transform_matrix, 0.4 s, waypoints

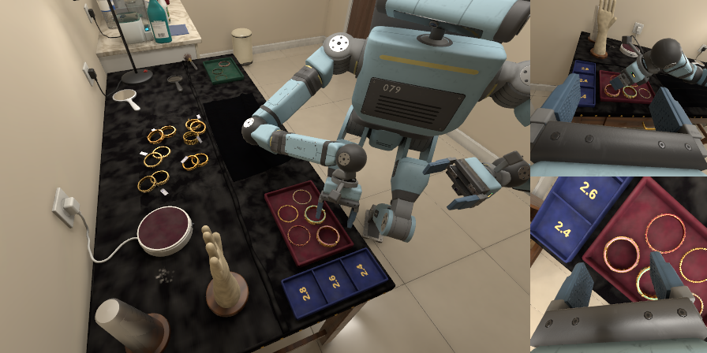R 607 -117 91, 50 4 -86, 8 -100 0, 77. L 516 96 234, 57 -82 -7, -81 -58 10, 94. Camera 1059 -124 709, -61 -28 -74, -41 91 0
right matrix: 0.860 0.079 0.504 0.607 0.067 -0.997 0.041 -0.117 0.506 -0.002 -0.863 0.091; gripper: 0.077
left matrix: 0.126 -0.810 0.572 0.516 0.003 -0.577 -0.817 0.096 0.992 0.105 -0.070 0.234; gripper: 0.094

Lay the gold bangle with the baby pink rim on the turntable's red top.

right matrix: 0.860 0.081 0.504 0.621 0.068 -0.997 0.043 -0.116 0.505 -0.003 -0.863 0.069
left matrix: 0.126 -0.810 0.572 0.516 0.003 -0.576 -0.817 0.096 0.992 0.105 -0.070 0.234
